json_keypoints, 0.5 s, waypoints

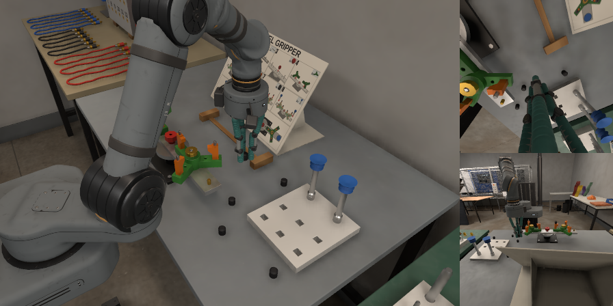R 527 41 958, 1 1 -100, 97 25 1, 17. Base. Camera 108 -519 1523, 43 65 -63, 83 -56 0
{"arm": {"points": [525.2, 40.2, 1078.2, 508.9, 36.3, 957.9, 544.3, 45.5, 958.4]}, "base": [0.0, 0.0, 0.000]}

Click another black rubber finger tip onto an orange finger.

{"arm": {"points": [507.1, 152.0, 1160.2, 494.2, 148.5, 1040.2, 520.9, 155.5, 1040.3]}, "base": [0.0, 0.5, 0.000]}
